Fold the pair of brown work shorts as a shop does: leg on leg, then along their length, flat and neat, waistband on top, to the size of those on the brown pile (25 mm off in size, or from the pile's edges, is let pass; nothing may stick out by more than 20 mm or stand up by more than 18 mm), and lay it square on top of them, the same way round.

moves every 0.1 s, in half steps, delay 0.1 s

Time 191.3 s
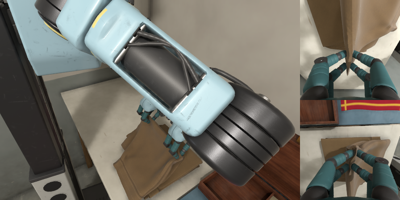C535 R527627356500600500416500446000t519503629i519519630m481510627r481492627e523536288 L500626398489598518416500446004t519508627i519488628m481487631r481506630e467559453

Re501516491 Le504522507
Re501520491 Le505528509
Re501524489 Le507532508
Re501528489 Le509536508
Re501530489 Le509538508
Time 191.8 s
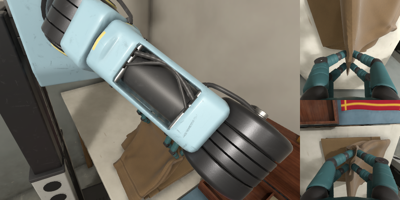C535 R527627356500600500416500446000t519503629i519519630m481510627r481492627e523540286 L500626398489598518416501446004t519508627i519488628m481487631r481506630e468564454

Re501532489 Le508540506
Re501532489 Le510540505
Re501532489 Le510540505
R498498501e499532492 Le509538503
Re499530492 Le509536503
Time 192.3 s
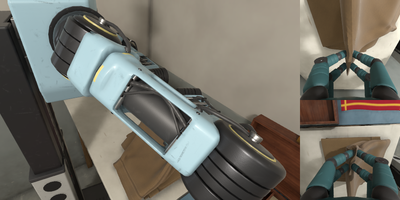C535 R528627356500600500416500446000t519503629i519519630m481510627r481492627e523549283 L500626398489598518416501446004t519508627i519488628m481487631r481506630e470574456

Re500528494 Le509532501
Re501524496 Le509530501
R498500501e501520496 Le506524500
R498500501e501516497 L496502501e506520500
Re502512499 Le504514501
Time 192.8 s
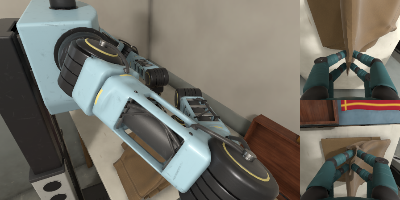C535 R528627356500600500416500446000t519503629i519519630m481510627r481492627e522553282 L500626398489598518416500446004t519508627i519488628m481487631r481506630e472580456

hold
hold
hold
R504500505499500503500 L503502508499500503500
R511502507497498503500 L508504512497500503500e506486511
R519504513496498506500 L516506516496500506500e507482515
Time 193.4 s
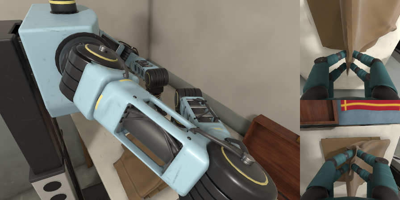C535 R528627356499600500416499446000t519503629i519519630m481510627r481492627e523555282 L500626398489598518416500446004t519508627i519488628m481487631r481506630e472582457

R522506514494500506500 L521508518494498506500e510478516
R523508518494500508500 L523510520494498508500e509480514
R525510517494500508500 L523510520494500508500e508480512
R525510517494500508500 L523510520494500508500e509482509
R525510517494500508500 L523510520492500509500e509482509
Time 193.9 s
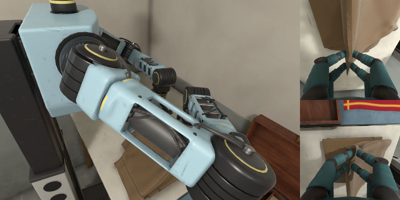C535 R533629359493600496416492446000t519503629i519519630m481510627r481492627e527557289 L505629402483598514416493446004t519508627i519488628m481487631r481506630e475577459

R527510516494500508500 L524512521492500509500
R527510518492500509500 L524512521492500509500
R525510517494500508500 L523512520494498508500
R522510516494500506500 L521512518494498508500r500468478
R520508515496500506500r500520488 L518510515496500506500
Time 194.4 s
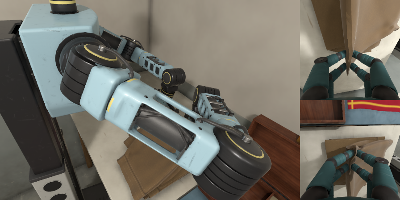C535 R538632363486599491417483447000t519503629i519520630m481510628r481492627e530559296 L511631406475597509417484447004t519509628i519488628m481487631r481506630e476575460

R517506513496500506500 L515508514496500506500
L509506509
hold
hold
hold
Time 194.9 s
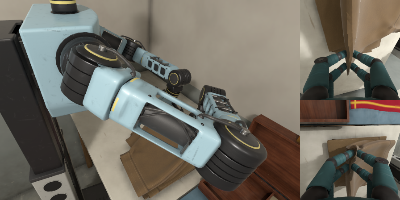C535 R541633365482598489418479447000t519503629i519520630m481510628r481492627e532560300 L514633408472596506418479447004t519509628i519488628m481487631r481506630e476575459

hold
R503504503498500501500 L502504506499500503500
R509510508497500503500 L508510510497500505500
R514516510494498506500 L511516513494500506500
R516518511494498508500 L513520515494498508500
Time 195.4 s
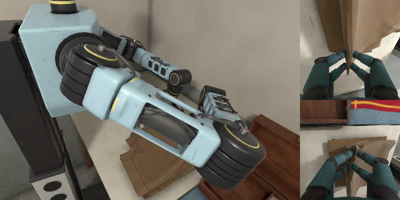C535 R542634365482598488418478448000t519503629i519520630m481510628r481492627e532561301 L515633408471596506418478447004t519509628i519488628m481487631r481506630e477575459

R516522511493500511500 L513522515492498509500t500485493
R515522512493500511500 L513524515492500509500
R514524510491500511500 L513526513491500509500
R514526510491500511500 L513528515489500510500t500485492i500524487m500535478r500467478
R514528510491500511500 L513528513489498510500
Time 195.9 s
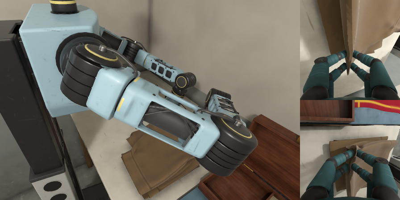C535 R546639368473594482421467449000t519503629i519520630m481510628r481492627e534564311 L518639410463593499420468449004t519509628i519488628m481488631r481507631e477576455

R512530511491500511500 L513530513489498510500
R511530509491500511500 L510530511486496509500
R509530508491500511500 L508530512484496510500r500466477
R508528506491500511500 L506528511484496508500
R506526506491500511500 L505528509485496505500
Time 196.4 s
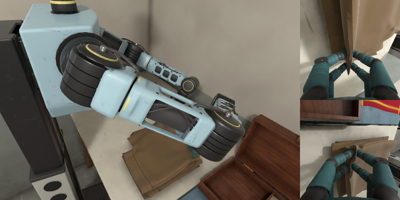C535 R549646370463590476424456452000t519503629i519520630m481510628r481492627e533568322 L521645412456589489424456451004t519509628i519488628m481488631r481507631e479577450

R506524504492498509500 L505526509487496504500
R503520503492498509500 L503522508487496504500
R501512502 L499514504491496503500
R500506500 Lt500484492
hold
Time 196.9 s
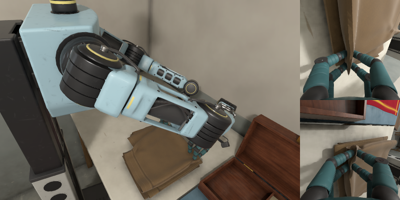C535 R550650371457586471428448453000t519503629i519520630m481510628r481492627e532571330 L522650413453586480427449454004t519509628i519489628m481488631r481507631e479577447

hold
hold
R500500500 L499502504
R503502501 L502504506
R503504503498502501500 L504504507498500501500
R506504504 L505504509
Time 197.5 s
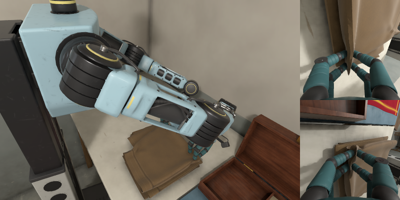C535 R550650371457586471428448454000t519503629i519520630m481510628r481492627e532571331 L523650413453586479428449454004t519509628i519489628m481488631r481507631e480577446

R506504504 L505504509496498499500
R505504503498500501500 L504504507
R503502501 L502502506
L499500504500500500500
hold
